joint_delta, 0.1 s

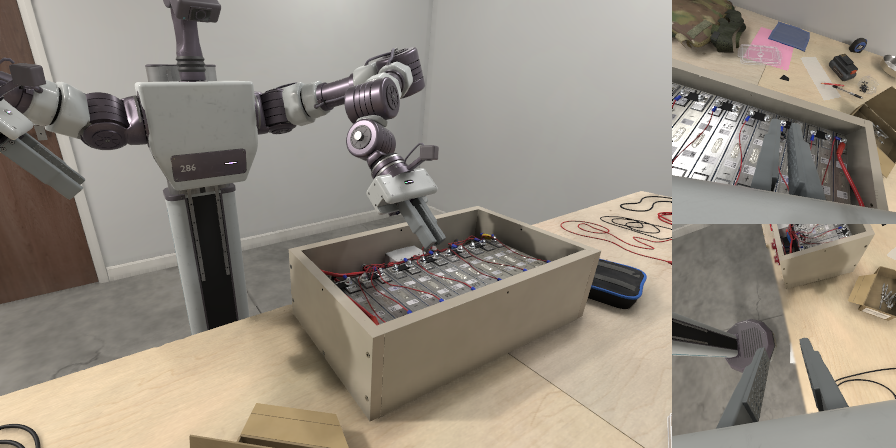R joints 140 57 -124 101 -62 53 -123, 469 -246 301, 0 59 -81, 100 0 0, 40. L joints 111 38 -114 103 -52 -34 -29, 698 224 191, 79 4 -61, 5 -100 0, 11. Torso joints 652. Camera 1075 -174 443, -81 46 -38, 49 87 -1

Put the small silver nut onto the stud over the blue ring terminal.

R500499500499500500499500 L483527486453548514440489
